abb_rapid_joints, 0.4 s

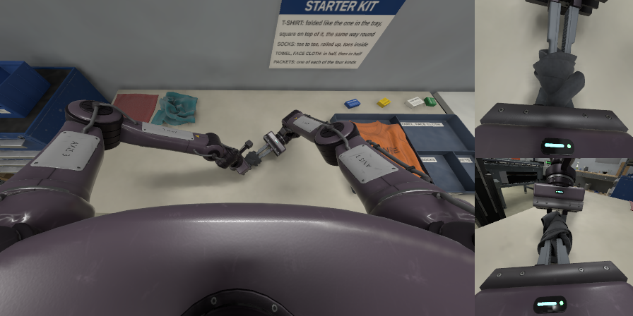R joints 62 9 -128 22 -49 94 165, 461 -95 55, -50 80 -32, 80 57 18, 11. L joints 73 21 -120 94 -23 -23 -88, 434 -46 24, 26 -42 -87, -85 -53 0, 18. Torso joints 843. Base. Head 0 63. Camera 120 -1 713, 45 0 -89, 0 -100 0
T_ROB_R: MoveAbsJ [62.1,9.3,-128.2,21.7,-49.2,94.0,164.7], vmax, fine, tool0;
T_ROB_R: g_MoveTo 10.7;
T_ROB_L: MoveAbsJ [72.8,21.2,-119.7,94.5,-23.3,-23.2,-88.1], vmax, fine, tool0;
T_ROB_L: g_MoveTo 18.1;
Set_torso [842.8];
Set_base [0.0,0.0,0.0];
Set_head [-0.1,63.0];

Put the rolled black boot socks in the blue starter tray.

T_ROB_R: MoveAbsJ [62.1,9.3,-128.2,21.7,-49.3,94.0,164.6], vmax, fine, tool0;
T_ROB_L: MoveAbsJ [73.0,23.3,-120.5,96.8,-22.4,-23.8,-88.9], vmax, fine, tool0;
T_ROB_L: g_MoveTo 11.9;
Set_base [-0.1,0.0,0.0];
Set_head [0.0,63.0];
